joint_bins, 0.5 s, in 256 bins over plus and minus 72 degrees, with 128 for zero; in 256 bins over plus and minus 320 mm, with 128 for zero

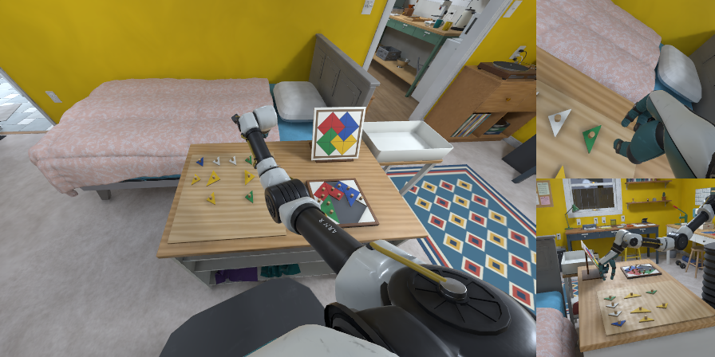R joints 57 1 51 -6 -68 22, 724 -248 114, 3 11 -99, 94 -33 -1, 12, tips 15 28 125, 15 66 125, 6 44 75, -10 40 66, -21 39 60. Torso joints 299. Base. Camera 102 -34 635, 59 -27 -76, -39 -92 3

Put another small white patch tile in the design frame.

130 127 124 126 130 130 31 128 128 128 128 128 128 128 128 128 128 128 128 128 128 128 128 128 128 128
